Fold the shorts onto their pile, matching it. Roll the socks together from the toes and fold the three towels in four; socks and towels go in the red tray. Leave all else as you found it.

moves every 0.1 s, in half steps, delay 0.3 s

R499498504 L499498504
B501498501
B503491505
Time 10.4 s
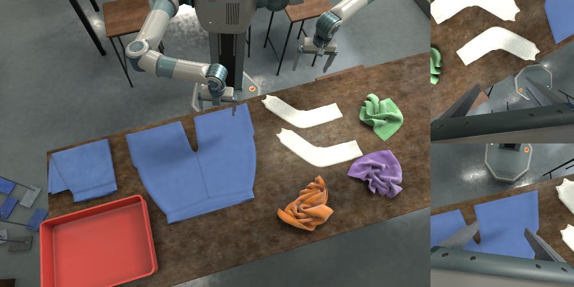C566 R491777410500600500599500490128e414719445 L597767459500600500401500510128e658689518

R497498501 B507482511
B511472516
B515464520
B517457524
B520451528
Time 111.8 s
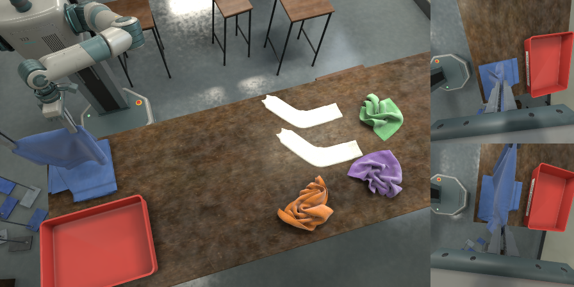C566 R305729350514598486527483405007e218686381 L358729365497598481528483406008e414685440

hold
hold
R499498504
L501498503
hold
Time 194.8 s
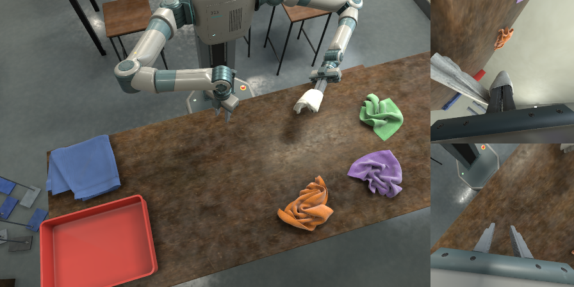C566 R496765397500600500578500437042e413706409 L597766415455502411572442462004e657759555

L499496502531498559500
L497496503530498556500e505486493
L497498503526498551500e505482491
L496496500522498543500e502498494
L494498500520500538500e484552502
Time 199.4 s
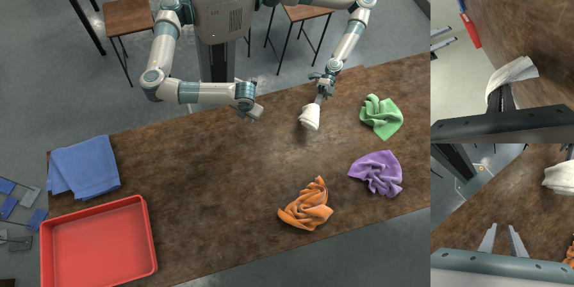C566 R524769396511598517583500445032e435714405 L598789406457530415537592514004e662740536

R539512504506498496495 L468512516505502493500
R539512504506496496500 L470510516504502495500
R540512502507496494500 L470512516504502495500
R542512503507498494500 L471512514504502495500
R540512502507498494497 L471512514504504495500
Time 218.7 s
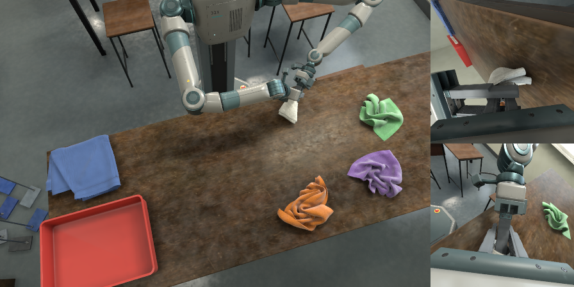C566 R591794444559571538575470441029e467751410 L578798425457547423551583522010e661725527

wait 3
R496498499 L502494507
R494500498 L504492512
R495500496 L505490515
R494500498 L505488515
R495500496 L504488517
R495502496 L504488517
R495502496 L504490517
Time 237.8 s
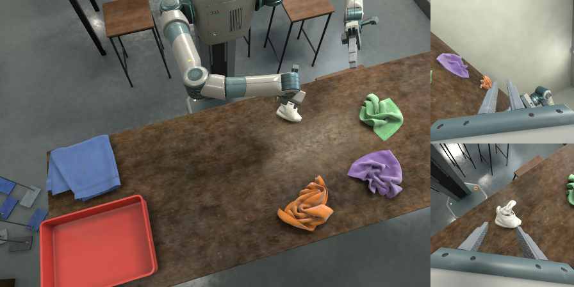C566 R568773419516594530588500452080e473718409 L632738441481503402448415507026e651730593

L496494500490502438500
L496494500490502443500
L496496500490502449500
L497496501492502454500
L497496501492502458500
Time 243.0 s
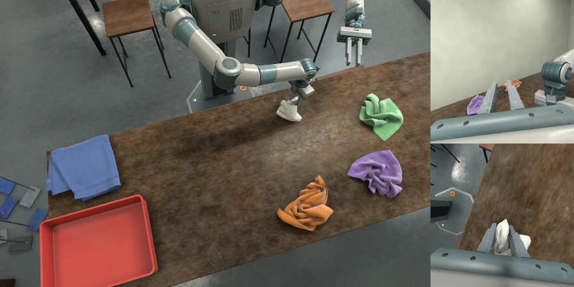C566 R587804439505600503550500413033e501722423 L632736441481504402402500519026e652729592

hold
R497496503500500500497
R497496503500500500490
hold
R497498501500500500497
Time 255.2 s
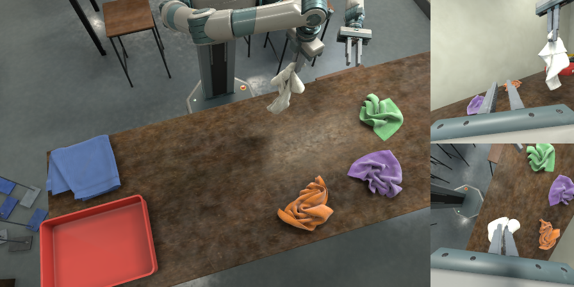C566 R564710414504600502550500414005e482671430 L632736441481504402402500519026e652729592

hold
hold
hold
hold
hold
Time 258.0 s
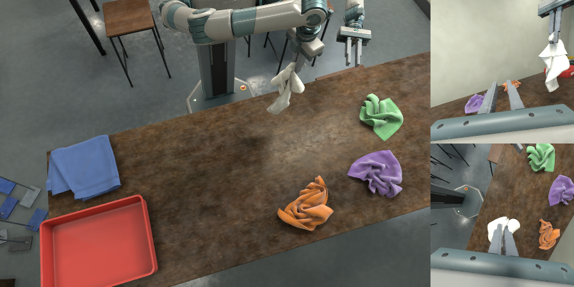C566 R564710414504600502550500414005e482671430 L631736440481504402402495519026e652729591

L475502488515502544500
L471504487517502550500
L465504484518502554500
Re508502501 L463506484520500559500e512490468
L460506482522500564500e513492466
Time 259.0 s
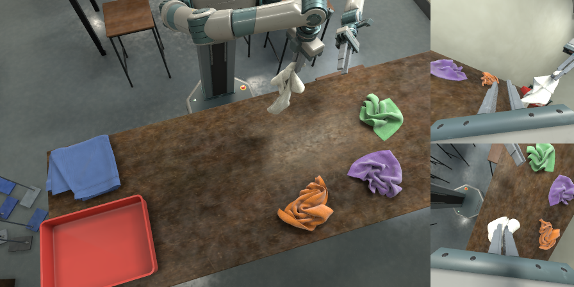C566 R564710414504600502550500414005e482670430 L620738434473512404432428511026e656724582

L447516488534496579500e511508461
L445516487536496580500e511512461
L448516491536496578500
L447516492538496579500
L450518496537494576500
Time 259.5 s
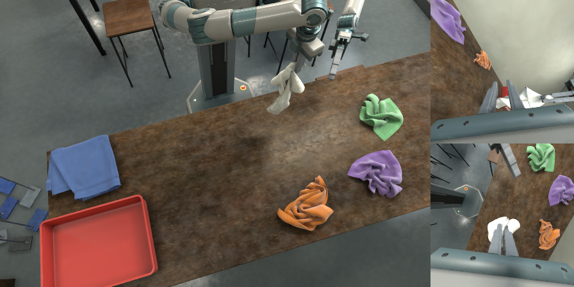C566 R564710414504600502550500414005e482670430 L609742430465517408491401485026e659724573

L450516496538494575500e506520468
L454514497537494570500e505522470
L455514500536494568500e504520474
Re510504502 L461512502534494562500e502528477
L463510503533494558500
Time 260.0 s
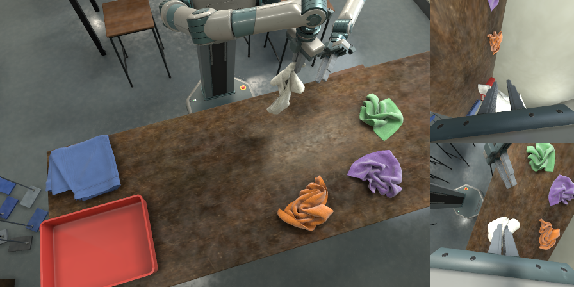C566 R564710414504600502550500414005e482670430 L599746428457520412548422459026e660727566

L464512503535494559500
L464514503536492563500
L468512505532494555500
L477506504523496541500e498526489
L481504505518496531500
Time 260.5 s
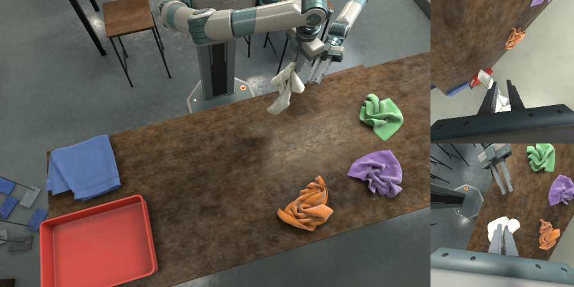C566 R564710414504600502550500414005e482671430 L591749428452521415577463447026e661731562

L483504504514496525500
L486500503511498517500
L490500503506498511500
hold
hold
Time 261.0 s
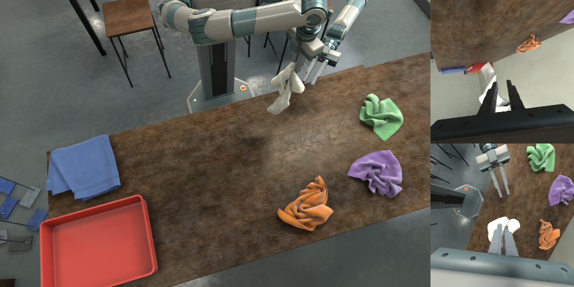C566 R564710414504600502550500414005e482671430 L587751428449521417585496447026e661736560

L495498502500500500500
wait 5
L493498502
hold
hold
hold
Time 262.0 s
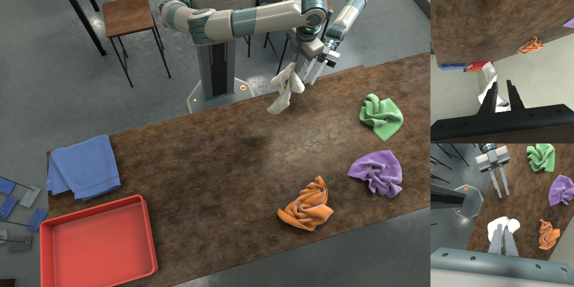C566 R564710414504600502550500414005e482671430 L587751428448521417585500447026e661737560

R495498502500488500500 L495498502500500500505
R493498502500474500500 L496498500500500500509
R490498503498466499500
R490498503498464499500e503502499 L496498500500500500505
R490498503497464501500e502494505
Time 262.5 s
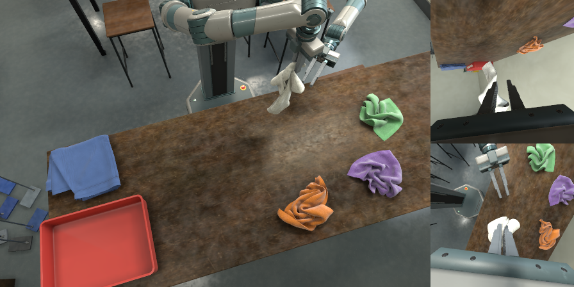C566 R564710414504600503552500414005e482671430 L587751428448521417585500447031e661737559

R490498503497464501500e505488510 L495498502500500500504
R492498503497464501500e503492508 L495498502
R492498503498464499500 L496498500500500500505
R490498503500464500500
R490498503500464500500 L494498500501500498504
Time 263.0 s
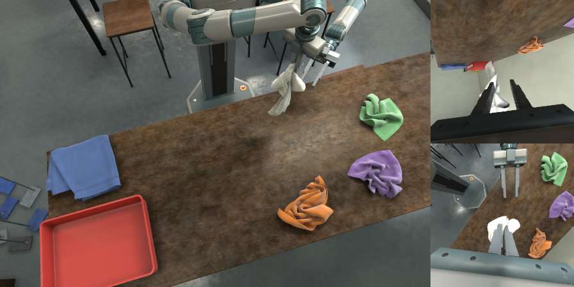C566 R563710415503600502573499432005e482670430 L587751428448521417585500447044e661737559

R490498503499464502500
R492498503497464501500e505498504 L495498502498500499505
R492498503497464501500
R492498503498464499500 L496498500500500500504
R490498503498464499500e500496504
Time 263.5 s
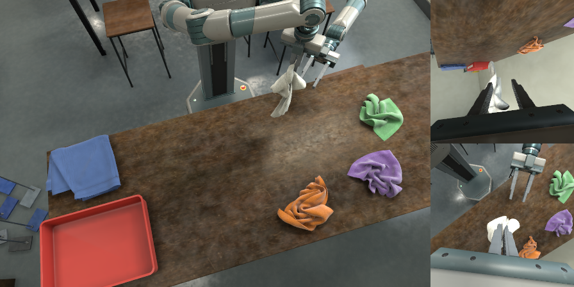C566 R562710415502600503589499455005e481670430 L586751428448521417585500447053e661738559

R490498503500464500500e498488510 L494498500500500500505
R490498503499464502500
R492496503497464501500 L495498502500500500504
R492498503497464501500
R490498503498464499500 L496498500500500500505
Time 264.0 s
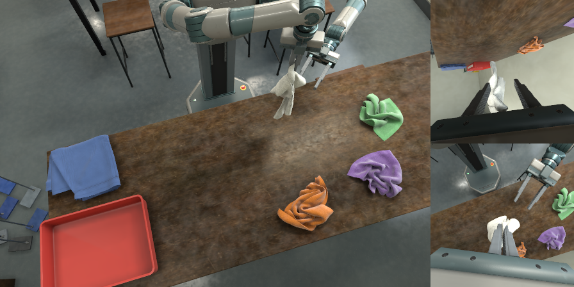C566 R561710415501600502598499482005e480669431 L586751428448521417585500447067e661738558

R490500503500464500500
R490498503498464499500e499498502 L496498500500500500504
R492498503498464499500e503496503
R492496503497466501500 L495498502
R494498504500478500500
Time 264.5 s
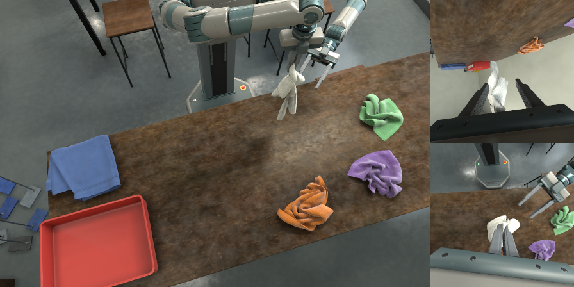C566 R560710415500600501599499510005e479669430 L586751428448521417585500447076e661739558

R495498502500490500500
L496498500
hold
R497498503
hold
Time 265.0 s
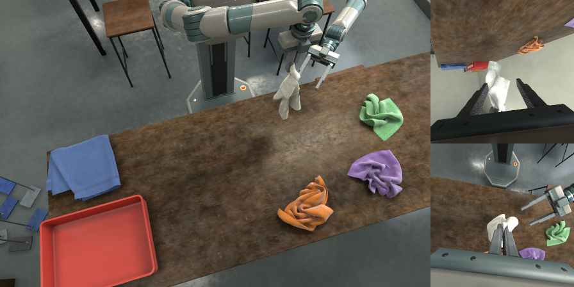C566 R559710415500600500595500531005e478668430 L586751428448521417585501447080e661739558

hold
hold
hold
hold
hold
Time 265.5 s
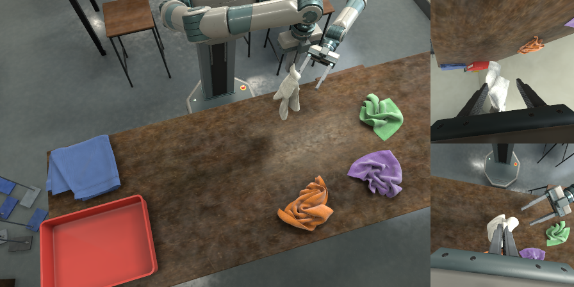C566 R559710415500600500595500531005e478668430 L586751427448521417585501447080e661739558

hold
hold
hold
hold
hold
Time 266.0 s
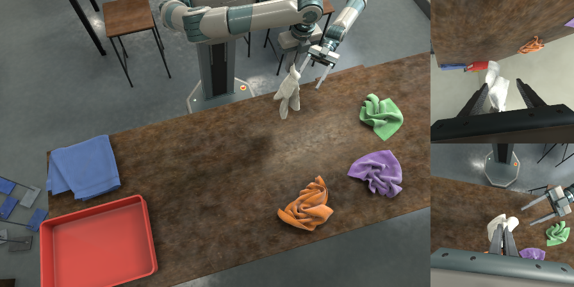C566 R559710415500600500595500531005e478668430 L586751427448521417585501447080e661739558

hold
hold
hold
hold
hold
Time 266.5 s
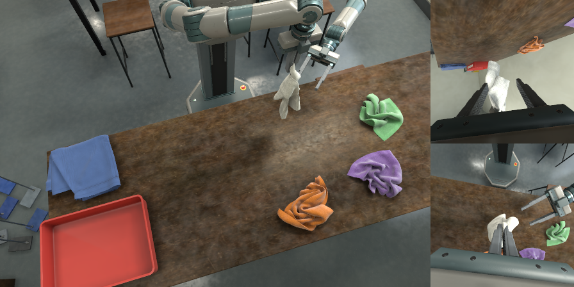C566 R559710415500600500595500531005e478668430 L586751427448521417585501447080e661739558

hold
hold
hold
hold
hold
R497498501500512500500 L482506497
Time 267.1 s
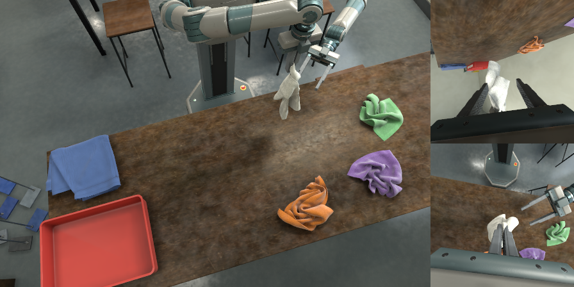C566 R559710415500600500595500531005e478668430 L586751427448521417585501447080e661739558

R497498501500524500500 L469514492499500497497
R497498501500534500500 L462520487
R497498503500536500500 L460522487
R497498503500536500500 L459520489
R497498503498536499500 L457520490500500500496
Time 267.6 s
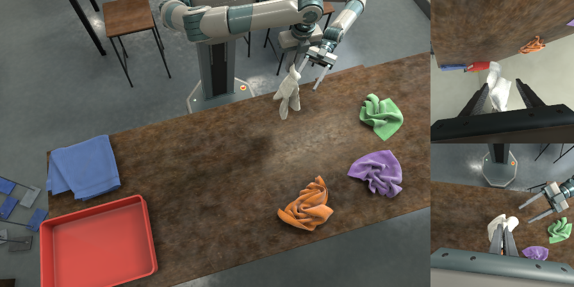C566 R559710415500600500598500522005e479668430 L583753426448521417585500447077e661742556

R495498502498538499500 L459520489
R495498502500538500500 L459520489
R496498500500538500500 L459522489
R497498501501536498500 L459522489500500500497
R497498503500536500500 L460520487
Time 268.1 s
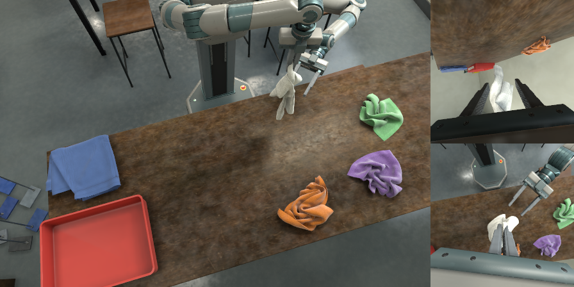C566 R559710415500600500600500493005e478666431 L575758423448521417585499447073e659756548

R497498503500534500500 L460520487
R497498503500524500500 L464516482
L469510475
L472506468e480530452
L472506466
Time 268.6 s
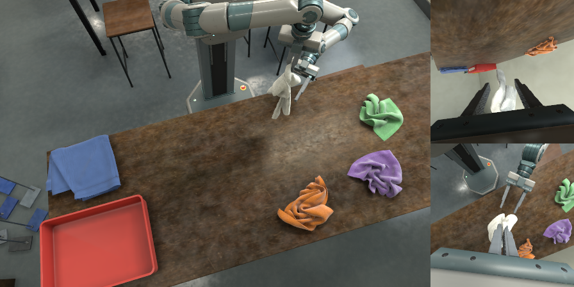C566 R559710415500600500594500466005e478665432 L566763420448521417585500447070e654770539

L472506466
L474506468
L474504468
L474504468
L472506466
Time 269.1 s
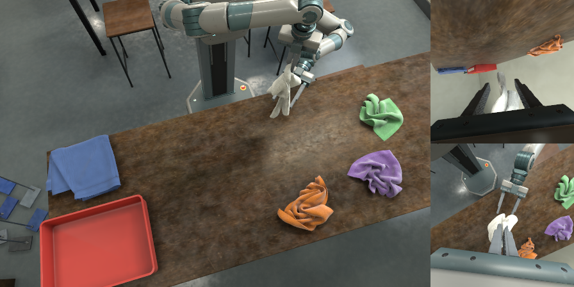C566 R559710415500600500593500463005e478665432 L560766412448521417585500447070e649778529

L472506468
L474506467
L474504468
L474504468e476514461
L473504470e478512462
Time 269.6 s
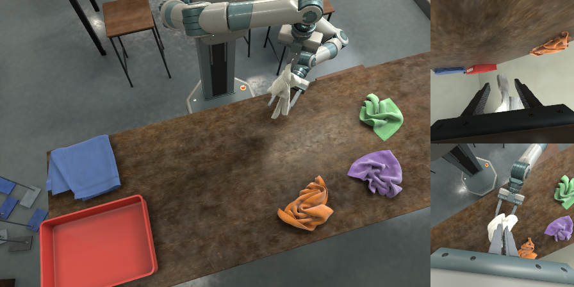C566 R559710415500600500593500463005e478665432 L555767404448521417585500447070e643784519

Re503498503 L483502478e484508475
Le492504486
hold
L497498503
hold
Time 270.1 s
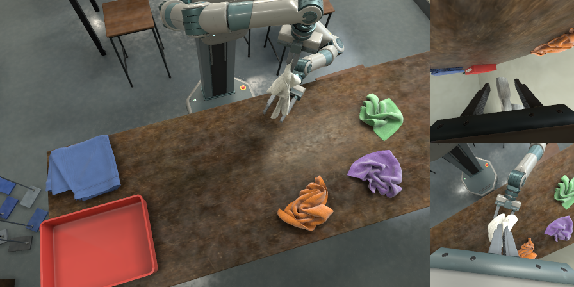C566 R559710415500600500593500463005e478665433 L550769398448521417585500447070e638788511

R496498500
hold
hold
hold
hold
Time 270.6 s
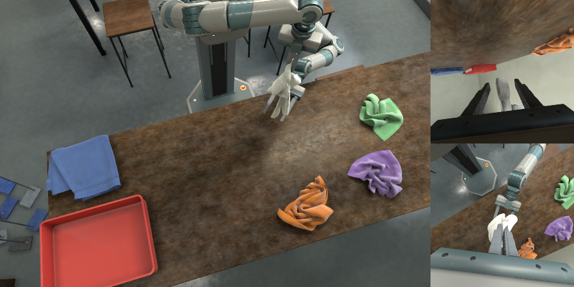C566 R559710415500600500593500463005e478664433 L550769398448521417585500447070e638788511

hold
hold
L497498501500500500477
hold
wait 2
L497498503500500500476
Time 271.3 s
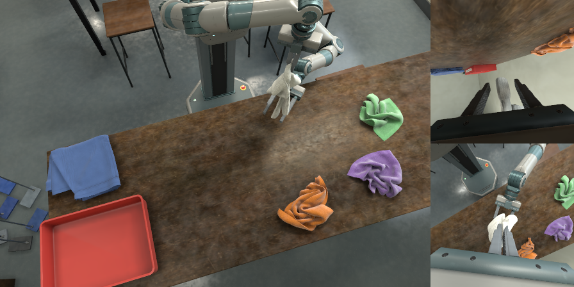C566 R559710415500600500593500463005e478664433 L550769398448521417585500447056e638788511

L497496503
hold
hold
L497498501500500500490
L497496501500500500490
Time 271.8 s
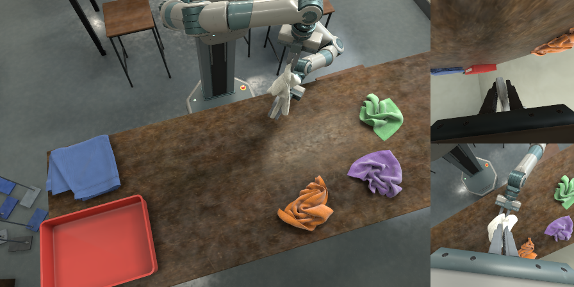C566 R559710415500600500593500463005e478664433 L550769398448521417585500447023e638788511

L497496501500500500494
L497496501500500500494
hold
L497498501500500500495
hold
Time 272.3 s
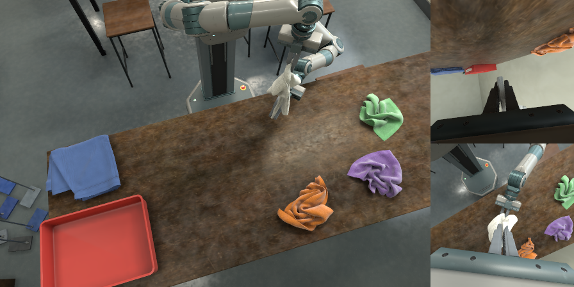C566 R559710415500600500593500463005e478664433 L550768398448521417585500447009e638788511

hold
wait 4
R496496500500518500500
R496494500500532500500
R496492500500544500500
R496490500498544499500
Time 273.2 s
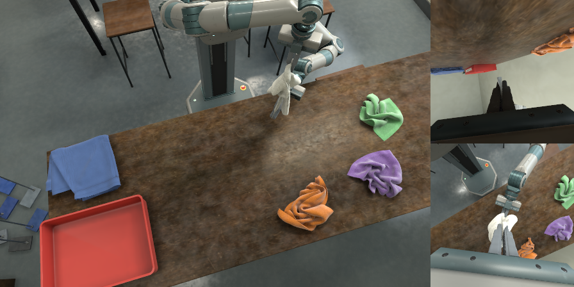C566 R559710415500600500593500463005e478664433 L550768398448521417585500447003e638788511

R494490500498544499500
R494492498500544500500
R494492498500546500500
R496492499500546500500
R496490499498544499500
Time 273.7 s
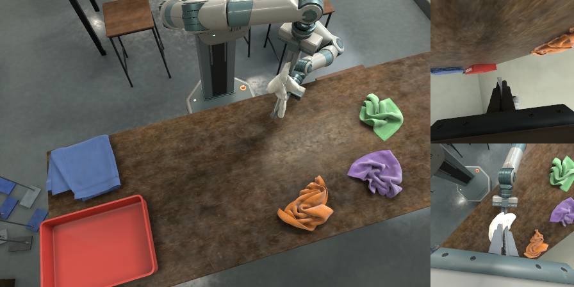C566 R559709415500600500578500438005e478662434 L550768398448521417585500447003e638788511

R494490500500544500500 L497498503
R494490500501544498500e503490510
R494492500501546498500
R494492498500546500500
R494492498500544500500
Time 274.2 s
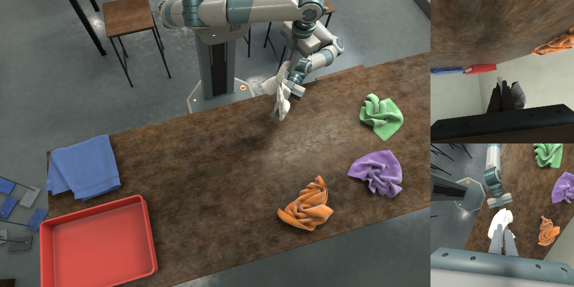C566 R558707414500600500555500416005e478660436 L550768397448521417585500447003e638788511

R494492498500544500500
R494492498498544499500
R494492500500546500500
R494490500500546500500
R496490500500544500500
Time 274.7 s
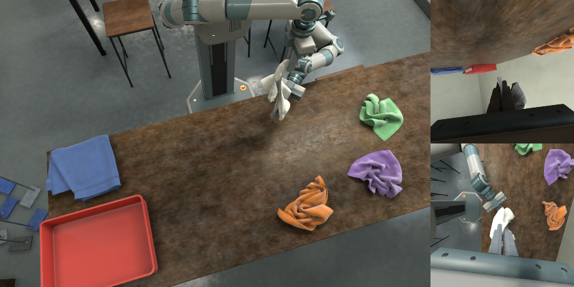C566 R558706413500600500519500402005e478658438 L550768398448521417585500447003e638788511

R496490499500544500500
R494492498500544500500
R494492498500544500500
R494492500500544500500e508492512
R494492500500546500500
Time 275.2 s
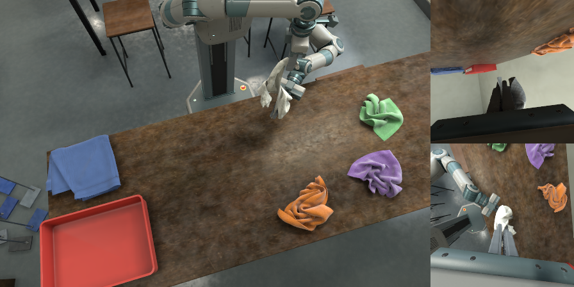C566 R557704412500600500484500401005e479656440 L550768398448521417585500447003e638788511

R496490500498546499500
R496490500498544499500
R494492500500544500500
R494492498500544500500
R494492498500546500500
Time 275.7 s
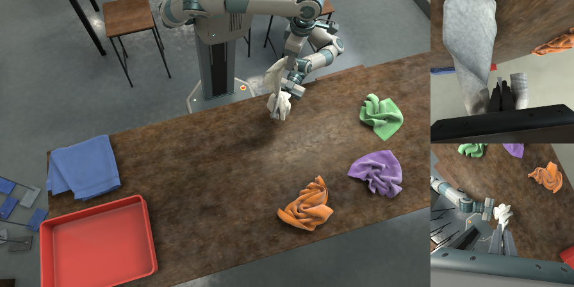C566 R557703412500600500450500413005e479654443 L550768398448521417585500447003e638788511

R494490498500544500500
R494490500500544500500
R494492500500544500500
R494492500500546500500
R494492500500544500500
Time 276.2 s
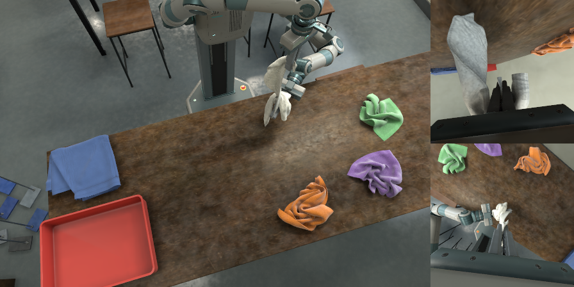C566 R557701411500600500423500436005e480652445 L550768398448521417585500447003e638788511

R494490498500544500500
R494490500500544500500e515498512
R496490500500546500500
R494492500500546500500
R494492498500544500500
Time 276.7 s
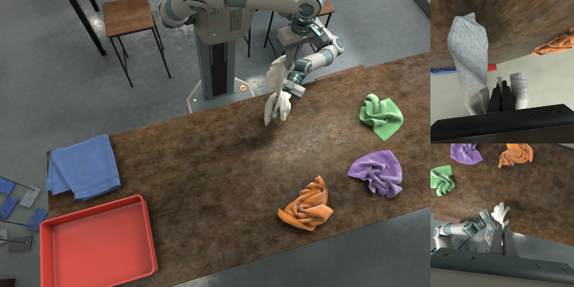C566 R556700410500600500406500466004e481651447 L550768398448521417585500447003e638788511

R494492498500544500490
R494492498500544500500
R496490500500542500500
R495492502500530500500
hold
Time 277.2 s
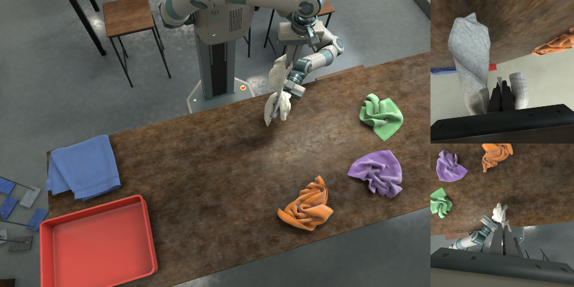C566 R556698409500600500400500501004e482650450 L550768398448521417585500447003e638788511

hold
hold
hold
hold
hold
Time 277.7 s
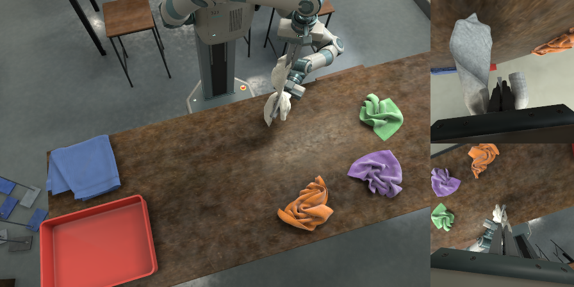C566 R555697409500600500402500520004e483650451 L550768398448521417585500447003e638788511

hold
hold
hold
hold
hold
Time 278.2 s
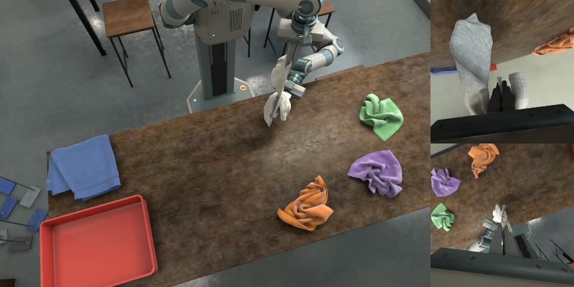C566 R555697409500600500402500520004e483650451 L550768398448521417585500447003e638788511

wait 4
R494510500500496500500 L495510502506498496500
R493522497500492500500 L493522502509496493500
R491532495500490500500 L491530501514496491500
R492532493501490498500 L491532501514496491500
R492532493501490498500 L493530502517496489500
R492530493501490498500 L494530504517496489500e496490477
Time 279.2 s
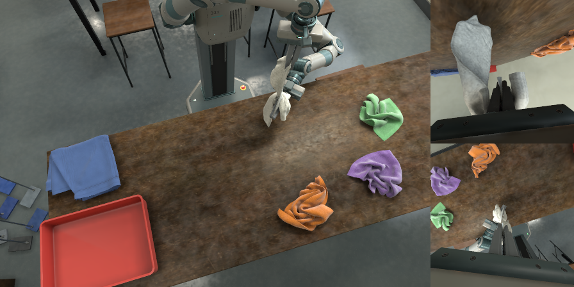C566 R555699409499600500402499518004e482650450 L550770398449524417585500448003e637788510

R491532495500490500500 L492530503516496491500e497488475
R493532495500488500500 L495530502514496491500
R497530497500488500500e502510490 L505528498512496492500
R501526496500488500500 L517526496510496491500
R503526497500488500500 L524522492509496493500
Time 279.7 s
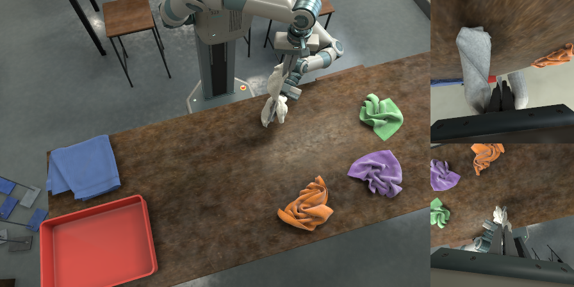C566 R554707407500600500401500510004e479651446 L549777398454538420587500450003e636787505

R505526498498486499500 L526522493509496493500
R505524498499486497500 L525522490507496492500
R505524498501486498500 L525522490507498492500
R505524498500486500500 L524522492507498492500
R505526498500486500500 L527522491507498494500
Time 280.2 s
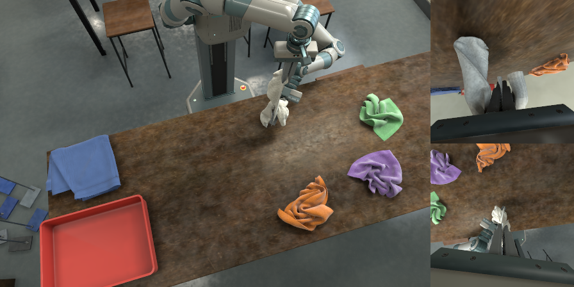C566 R555714405500600500400500500004e479652445 L553784397459547422588499453003e636784504

R506522496500488500500 L530518490505498493500
R507516494500490500500 L533512487502500494500
R507514492500492500500 L534510483500500494500
R507514492500492500500 L534508483
R507514494500492500500 L536510484498502493500
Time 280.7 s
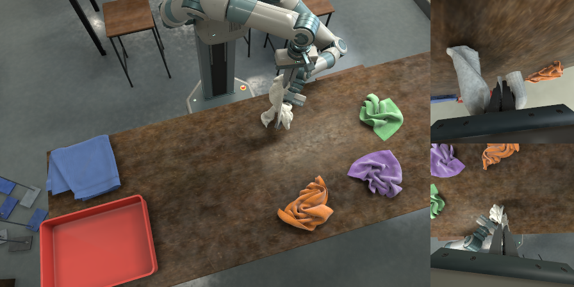C566 R557720404500600500401500489004e480655442 L559789394463553424589497454003e638782504

R507512494500492500500 L536510484
R507514494498492499500 L536510484498502493500
R507514494498492499500 L534510483
R507514492500492500500 L536508484500502494500
R507512492501490498500 L536510484500502494500
